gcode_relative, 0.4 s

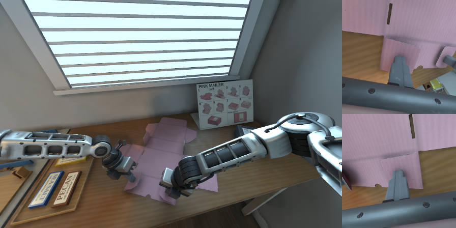R 315 28 20, 7 33 -94, -17 -93 -34, 0. L 342 184 36, -6 -34 -94, -17 -92 35, 0. Base. Camera 126 5 545, 80 5 -59, 6 -100 0

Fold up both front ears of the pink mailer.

T2 G91 G1 X-0.9 Y-5.7 Z-17.5
